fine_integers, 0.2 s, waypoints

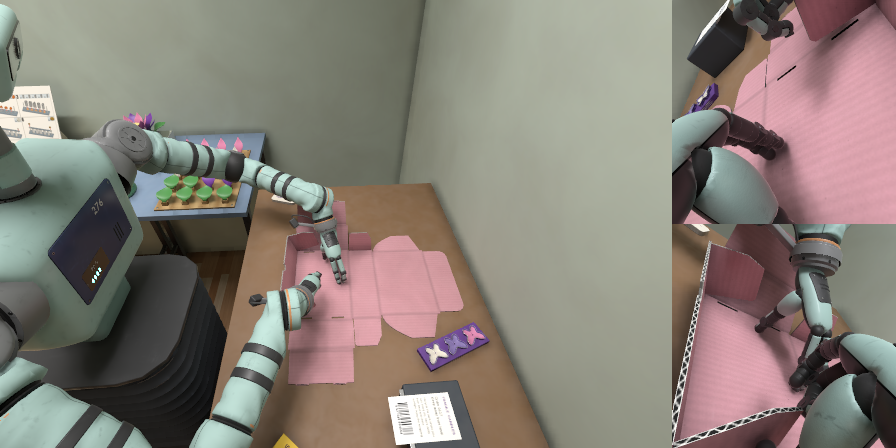R 436 46 51, -2 25 -97, 55 81 20, 30, tips 12 10 91, 13 68 91, 5 36 63. L 500 161 13, 3 -4 -100, -38 92 -4, 81, tips 13 11 103, 17 -89 104, 4 -89 106. Base. Camera 477 -419 725, 4 73 -68, 100 -7 -1
43571,4635,5110,-8664,-29003,-3658,2979,1234,988,9103,1303,6832,9120,483,3622,6251,50000,16113,1280,-6019,30603,-644,8060,1313,1123,10298,1747,-8930,10414,407,-8898,10599,0,0,0

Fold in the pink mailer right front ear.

42543,6835,4929,-6685,-29740,-3491,2936,1305,1038,9122,1320,6852,9145,484,3623,6282,49898,16207,-281,-6013,30786,-311,8060,1296,707,10412,1751,-8955,10406,308,-9297,10593,-1,-4,2
